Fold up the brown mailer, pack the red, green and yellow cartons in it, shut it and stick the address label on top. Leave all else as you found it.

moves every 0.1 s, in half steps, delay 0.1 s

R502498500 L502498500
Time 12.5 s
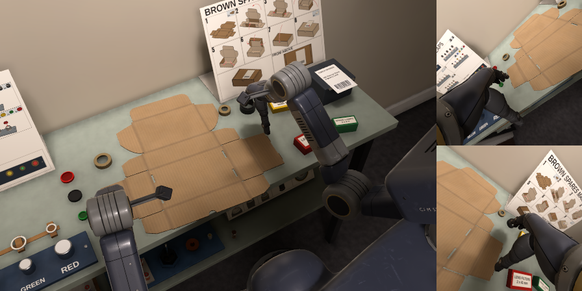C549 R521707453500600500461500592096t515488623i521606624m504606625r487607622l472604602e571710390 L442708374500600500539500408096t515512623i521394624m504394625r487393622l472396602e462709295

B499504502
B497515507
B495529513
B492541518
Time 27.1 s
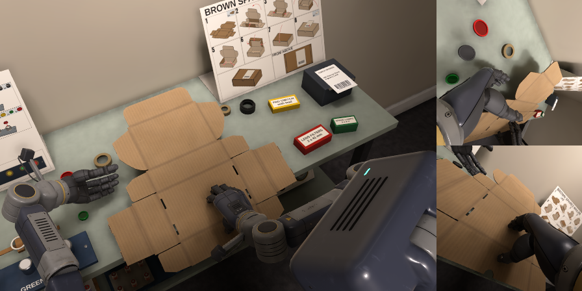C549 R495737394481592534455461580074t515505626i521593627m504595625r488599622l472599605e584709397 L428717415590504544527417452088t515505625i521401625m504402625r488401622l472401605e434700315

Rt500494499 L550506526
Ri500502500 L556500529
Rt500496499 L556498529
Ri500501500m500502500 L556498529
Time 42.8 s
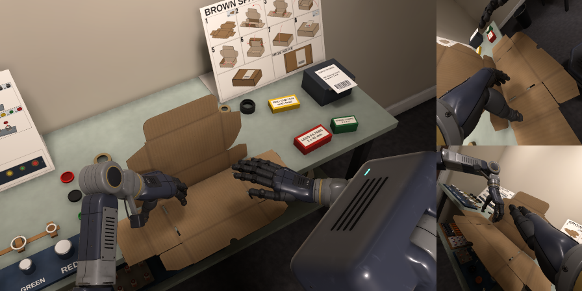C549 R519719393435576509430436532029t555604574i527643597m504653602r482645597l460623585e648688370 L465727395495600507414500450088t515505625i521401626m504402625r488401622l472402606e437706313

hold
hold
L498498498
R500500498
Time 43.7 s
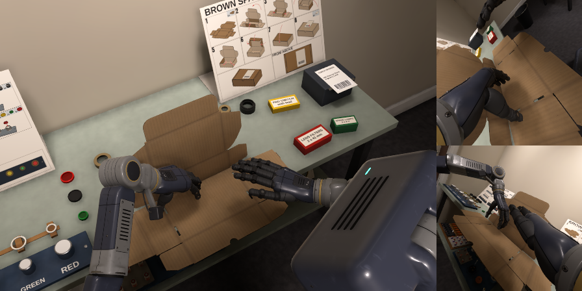C549 R519719393435576509430436532029t555604574i527643597m504653602r482645597l460623585e647688370 L469728398496600508414500449088t515505625i521401626m504402625r488401622l472402606e438706314

hold
hold
Rt503498501i500499502
Rt519481512i498491511m500493507r500498502
Rt521452530i496478520m500483515r502489510l502497504
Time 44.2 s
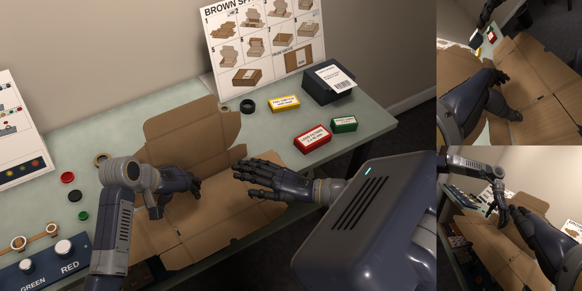C549 R519719393435576509430436532032t561600576i526642599m504652603r482645598l460623585e647689370 L469728398496600508414500449088t515505625i521401626m504402625r488401622l472402606e438706314

Rt500424544i495468523m500467520r504476519l505493508
Rt457410539i497477515m500466516r504470519l509487513
Rt446429521i498484508m500475509r503479512l510485513
Rt458458505m500485503r502484506l507490508
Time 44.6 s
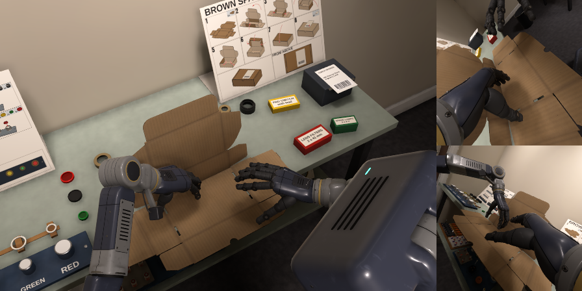C549 R519719393435576509430436532091t539506626i522610623m504614625r487615619l469610598e647689370 L469728398496600508414500449088t515505625i521401626m504402625r488401622l472402606e438706314

Rt482481497r501492503l503494504
Rt489493498m500496500
R501502490508498497500t493509501i500492502m500490500r500490500l501493504 L501510496
R499510478519494494500t495511501i500488501m500487500r500488500l501491505 L501530494
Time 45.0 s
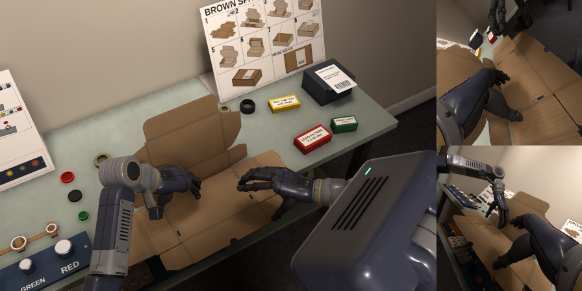C549 R519719393436576510430436531096t518488623i521606624m504607625r488607622l471604602e647689370 L469728398496600508414500449088t515505625i521401626m504402625r488401622l472402606e438706314

R498514468527490493500t498512501i500487501m500488500r500489500 L501538494500502500500
R497516464529488492500t499510500i500490500m500488500r500488500l501493503 L501534496
R498518468529490490500t500510500i500489500m500488500r500488500l500490503 L500526498
R498520472525490491500t500510500i500489500m500488500r500488500l500490502 L500522496i500501500
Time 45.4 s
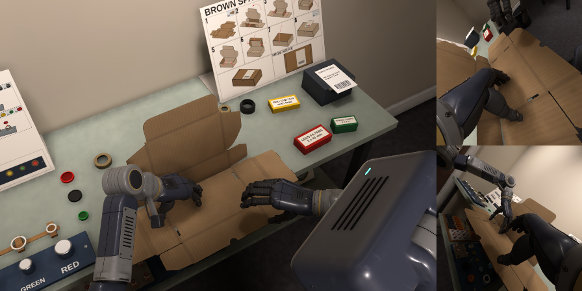C549 R519723386440576523424436511067t515506625i521588626m504588625r488588622l473592608e647693368 L470735397496600508413501450089t515505625i521401626m504402625r488401622l472402606e439710312

R497528478519492494500t500510500i500490500m500488500r500489500l500491501 L500524496
R498536486514494496500t500509500i500496500m500495500r500495500l500495500
R497542494508496497500t500502500i500495500m500496500r500496500l500495500 L498524498i500501500
R498546500t500502500l500496500 Lt501499500m501499501
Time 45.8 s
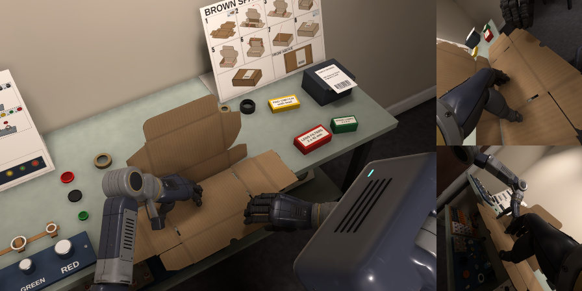C549 R519731383441575529421438500048t515516625i521579626m504578626r488579622l472582609e646699364 L470735397496600509413501450089t514506624i521401626m504402625r488401622l472402606e440711312

R496544502t500502499m500498499
R493536505t501513498i500493499m500496499 Lm501498501
R485524508t500503500i500498500m500499500 Lt502499500
R475510511t500498501i500501500m500501501 Lt502498500
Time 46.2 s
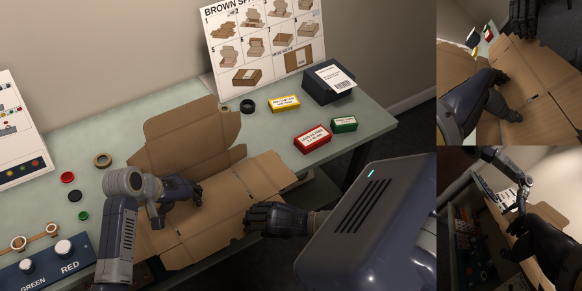C549 R518738383441576529421439500037t515522624i521573625m504575625r488577622l472579609e645704361 L470735397496600509413501450089t514506624i521401625m504402625r488401622l472402606e440711312

R469500512 Li500501500
R469496514t500497500m500501500 Lm501497501
R477496511
R488498503 Lt502497501i500501500
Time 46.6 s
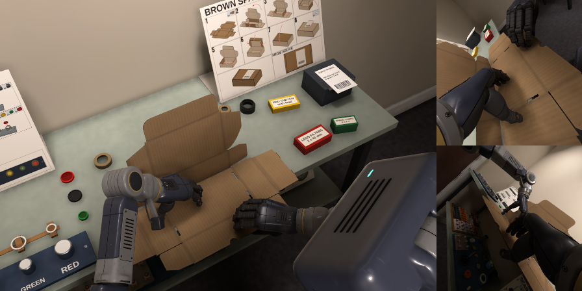C549 R511739386441576528421439499044t515517625i521576626m504576625r488577622l472579609e639707369 L470735398496600509413501450089t515506624i521401625m504402625r488401622l472402606e440711312

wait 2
Lm501496501
hold
Rt499502500 Lt502496501
R498500502 Lm500496501
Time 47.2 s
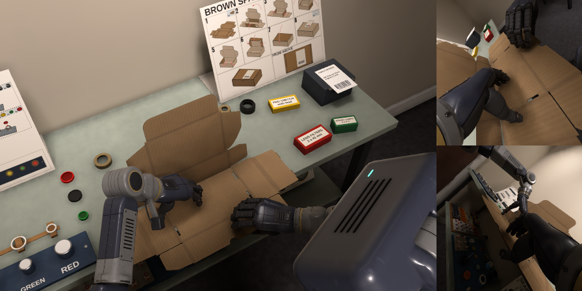C549 R511739386441576528421439500044t515517625i521576626m504576625r488577622l472579609e639707369 L470735397496600509413501450089t515506624i521401625m504402625r488401622l472402606e440711312

hold
R498500502
Rt499502499 Li499502501m500496501
hold
R498498502
R498486502496508497500t498502500
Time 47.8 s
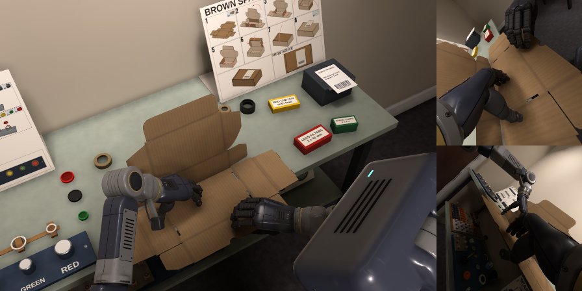C549 R511738386441576529421439500043t516517624i521576626m504576625r488577622l472579609e638707369 L470735397496600509413501450089t515505624i521401626m504402625r488401622l472402606e440711312

R497472504491516495500 Lt502496501m501495501
R495468507487522492500 Li500502500
R495470511483528490500e473494542
R494472513482528486500e462494551
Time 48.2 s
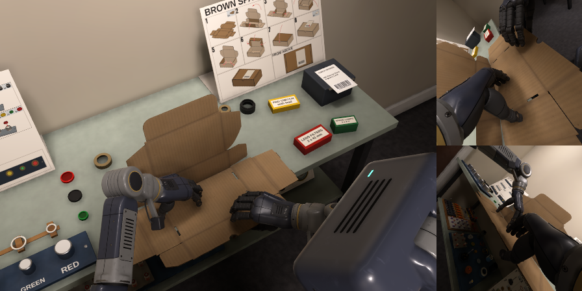C549 R511733388449581530419443516045t515516624i521576626m504576625r488577622l472579609e637706372 L470735397496600509413501450089t515505624i521401625m504402625r488401622l472402606e439711312

R492476515482526484500t498504500e453494558 Lt502496501
R490480515480524482500t498505500
R490482517478524483500t498506500
R490484519477524481500t499507500
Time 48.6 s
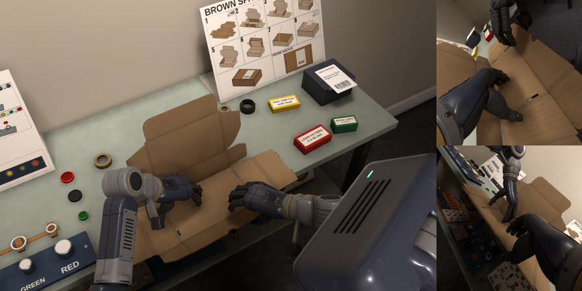C549 R510729391466591524420459543046t514514625i521576626m504576625r488577622l472579609e624705387 L470735398496600509413501450088t515505624i521402625m504402625r488401622l472402606e439711312

R489486522477522481500t499508499 Lt502496501
R485486526477520481500t500508499
R484486530475516479500
R478488533477506477500
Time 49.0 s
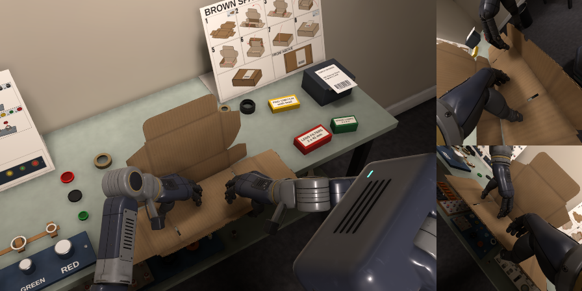C549 R508727395481597512422477559044t514517624i521576626m504576625r488577622l472579609e614702395 L470735398496599509413501450088t515505625i521402625m504402625r488401622l472402606e439711312

R474490535481494474500t501507499
R470494536487484475500e456444536
R468500536493476479500
R468506536498472482500t501509499
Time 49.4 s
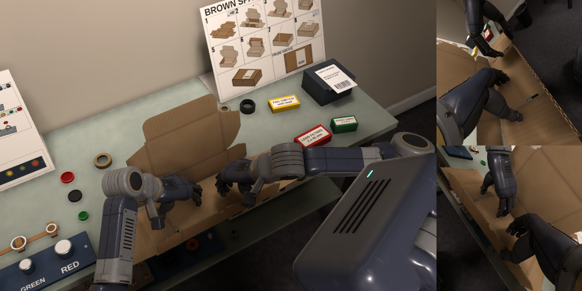C549 R503726402502600499415502553046t515515624i521576626m504576625r488577622l472579609e600690405 L469735398496599509414501450088t515505625i521402625m504401625r488401622l472402606e439711312

R470514536498472486500t501510499
R475520529501480490500 Li501501501
R483522522501488494500t500511499 Lm501495500
R490516513t499511499 Lt501497501
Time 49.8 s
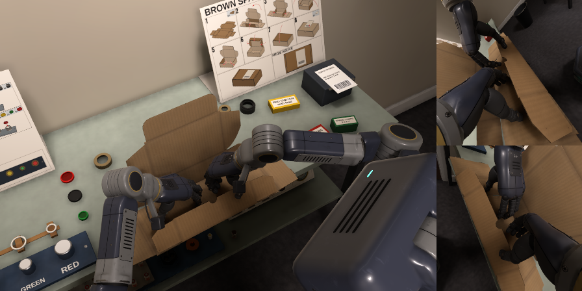C549 R499729408511599499409511539045t516516624i521576626m504576625r488577622l472579609e594687406 L469735398496599509414501450088t515504625i521402626m504401625r488401622l472402606e439711312

Rt499511499
R497508506502498502500 Li501501500
Rt499512499 Lt501496501i501501500m500501500
Lt501488501i500504501m499505500
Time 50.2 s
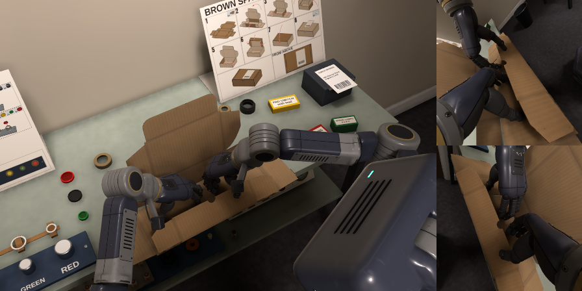C549 R498730408511599499408511538046t516515625i521576626m504576625r488577622l472579609e594687406 L470735397496600509414501450089t515504625i520402626m505398625r488401622l472402606e439711312

R499506506t498509499i500505500m500504500r500504500l500504500 Lt501478502i500509502m500508501
R500496502500504504500t498499500i500513500m500513500r500512500l501509500 Lt501474501i500512502m500509500
R501486496501508506500t497487501i500521500m500520500r500517500l500515498 Lt501477502i501511502m500507501
R505484493499512506500t498483500m500517500r500516500l500512497 Lt501479501i501509501m500506500
